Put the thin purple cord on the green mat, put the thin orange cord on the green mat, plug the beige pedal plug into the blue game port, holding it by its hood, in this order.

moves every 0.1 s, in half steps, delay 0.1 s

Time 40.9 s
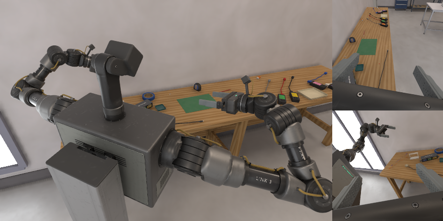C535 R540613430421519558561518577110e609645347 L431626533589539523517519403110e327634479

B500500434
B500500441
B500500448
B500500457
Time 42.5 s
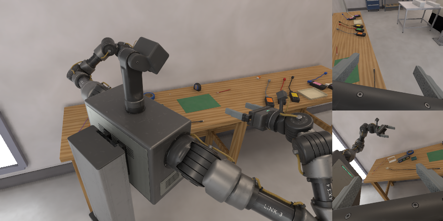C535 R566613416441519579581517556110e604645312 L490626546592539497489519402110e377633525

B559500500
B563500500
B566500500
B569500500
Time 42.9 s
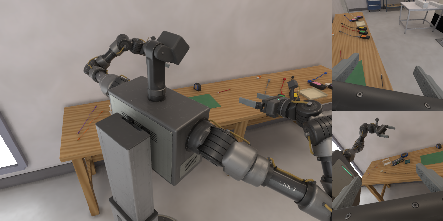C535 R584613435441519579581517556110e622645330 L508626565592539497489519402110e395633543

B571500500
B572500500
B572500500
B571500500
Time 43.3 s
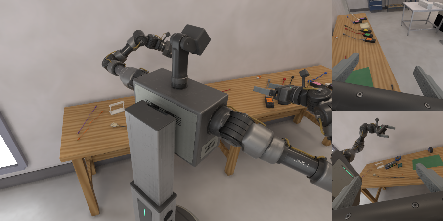C535 R606613457441519579581517556110e643645352 L530626587592539497489519402110e416633565

B569500500
B568500500
B563500500
B560500499
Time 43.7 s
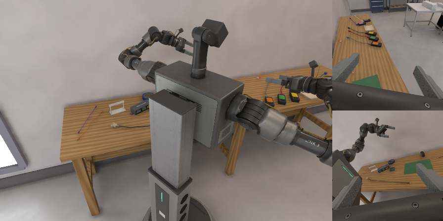C535 R627613479441519579581518556110e664645373 L551626608592539497489518402110e437633586

B555500499
B549500500
B544500500
B538500500
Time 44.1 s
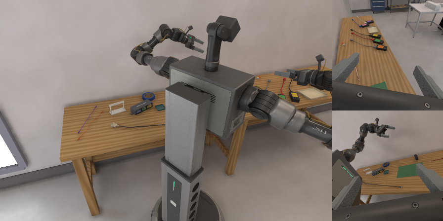C535 R643613495441519579581518556110e681645391 L568626625592539497489518402110e454633604

B531500500
B523500500
B516500500
B508500500
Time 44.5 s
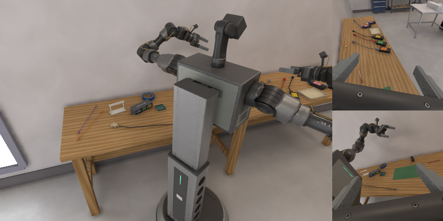C535 R652614504441519579581518556110e691645400 L576626634592539497489518402110e464633614

B502500504
B499500514
B499500528
L497500503 B500500542
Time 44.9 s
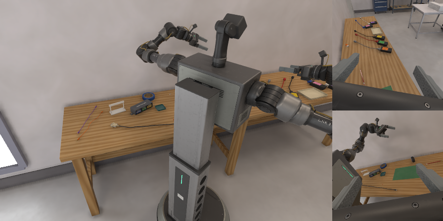C535 R652613507439519577579517558110e693645404 L573626634592539499491519402110e463633614

R498500507 L497502505 B500500552
B500500562
L497500500 B500500568
L495498497 B500500573
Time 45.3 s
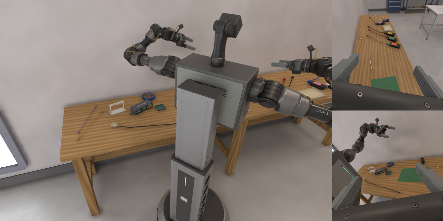C535 R645613524427519566568518571110e703645427 L546626637591539514508518402110e444633599

B500500574
B500500574
B500500569
B500500562
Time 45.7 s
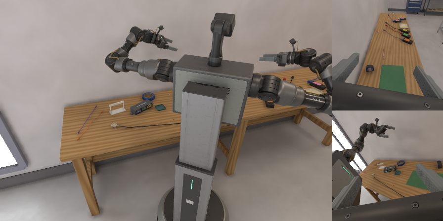C535 R633613543414519548551518584110e711645461 L511626631585539534529519406110e420633571

B500500553
L503498500 B500500541
B500500528
R504500499 L506500500 B500500514
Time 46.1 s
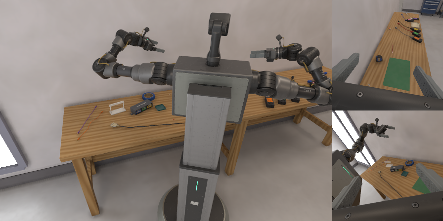C535 R622613554408519535538517591110e712645487 L489626623580539546543519411110e406633548

L506502500
hold
hold
hold
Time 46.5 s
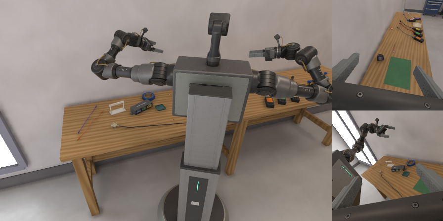C535 R622613555408519534537518591110e711645491 L487626622579539548544519412110e405633545

hold
L479516497497494500500e488494473
L462530493493488501500e486510462
L444544490489482499500e493542467
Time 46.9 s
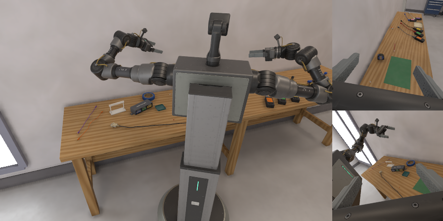C535 R622613555408519534537518591110e711645491 L485628622578540549546517413110e404633544

L432550487486480499500e503574476
L419562488484476500500e505576472
L412568486482472500500e498560452
L406574482482468500500e494544437
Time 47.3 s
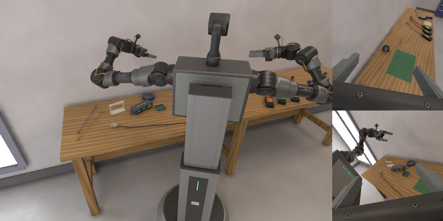C535 R622613555408519534537518591110e711645491 L471639620570544556558509419110e404645538

L403574478480468501500e490530430
L403574478483470501500e490522427
L404574479487474503500e491514424
L404576479490474506500e492508423
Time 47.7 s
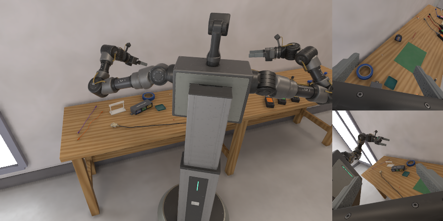C535 R622613555408519534537517591110e711645491 L452653615558551563574500432110e403652525

L403574478491474508500e494502424
L401574476491474508500e499506430
L403572475490472506500e500502435
L403572472490472506500e504506439
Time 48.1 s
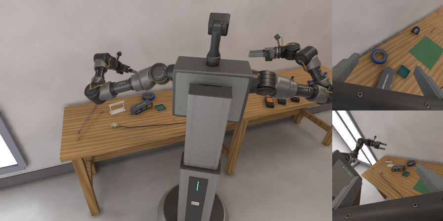C535 R622613555408519534537518591110e711645491 L433668610544557569584499446110e402654509

L405572471490472506500e507512449
L403572469490472506500
L405572468488472505500
L403572466488472505500
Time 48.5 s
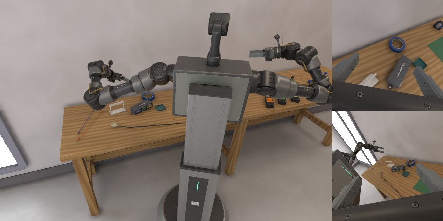C535 R622613555408519534537518591110e711645491 L414682604529564571593499463110e403656499

L405570465488474505500e510520478
L405572462488474505500
L408572463487474503500
L408572460487474503489
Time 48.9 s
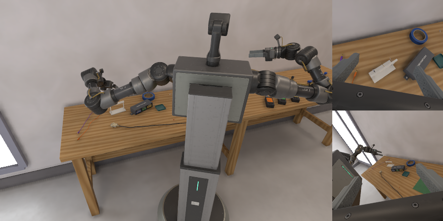C535 R622613555408519534537517591110e711645491 L395696597515570570598499480110e405660493

L410570458487476503500
L407570455487474503465
L407572455486472502500
L407570455486470499460
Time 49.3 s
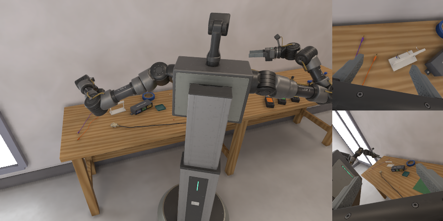C535 R622613555408519534537517591110e711645491 L377710588502576565600499497086e406660491

L409570454484470500500
L412568454484470500473
L421562459487474500500
L435550466490480501493
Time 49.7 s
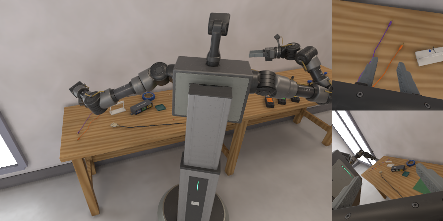C535 R622613555408519534537517591110e711645491 L359724579491582556598499517038e405659494

L455534478493486501500
L474518488496492501500
hold
L497500500500498500500
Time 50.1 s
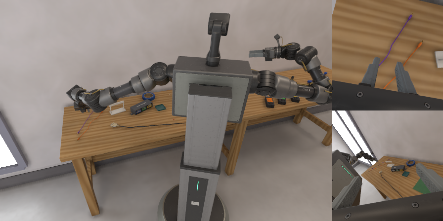C535 R622613555408519534537518591110e711645491 L351731574487585551597500525032e404659498

hold
hold
L499520511
L495540522
L493556532e507524557
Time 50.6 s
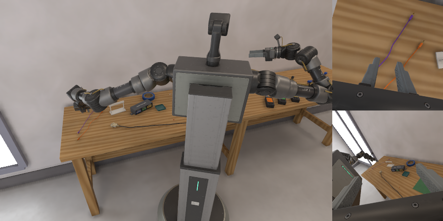C535 R622613555408519534537517591110e711645491 L351732575486585551597500526032e404659499

L492558533
L495552525
L496540517
L499532508
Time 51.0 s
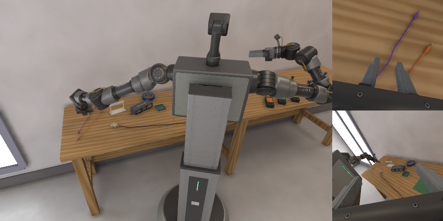C535 R622613555408519534537518591110e711645491 L349743581487585551597500526032e405663511

L500530503
L500528500
L498524501
L498514501
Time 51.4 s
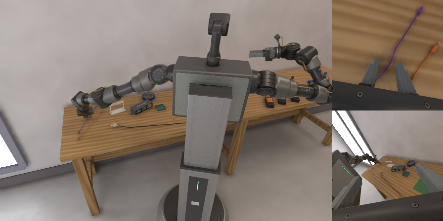C535 R622613555408519534537517591110e711645491 L349749582486585551597500526032e407665517

hold
L502500499
hold
hold
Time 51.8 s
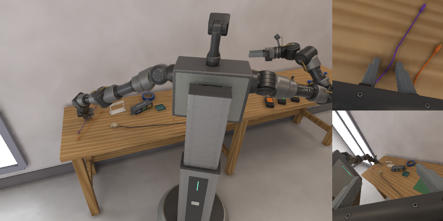C535 R622613555408519534537518591110e711645491 L349751582486585551597500526032e407666519

L500500500500500500496
hold
L500500500
hold
